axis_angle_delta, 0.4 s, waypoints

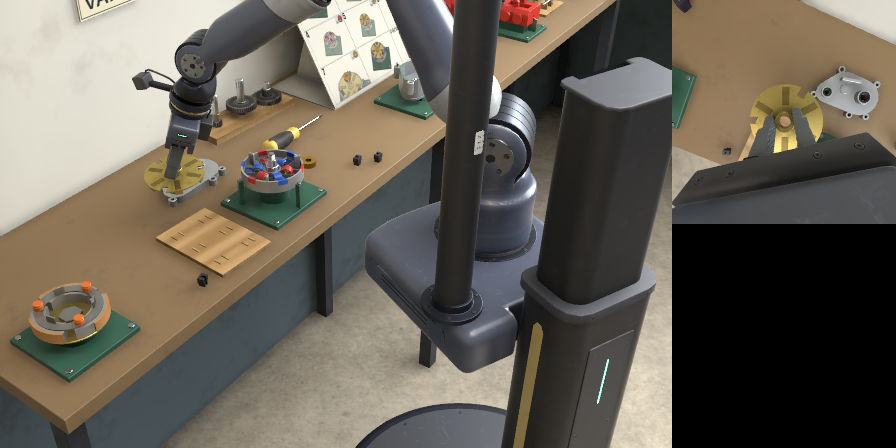R 437 389 136, 24 26 -94, 89 -45 10, 27. Base. Camera -786 745 894, 71 -39 -58, -49 -87 -1

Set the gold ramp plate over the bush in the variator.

position: 0.1 -15.2 0.1; rotation: 0.33 0.41 0.85 7.9; gripper: 0.0
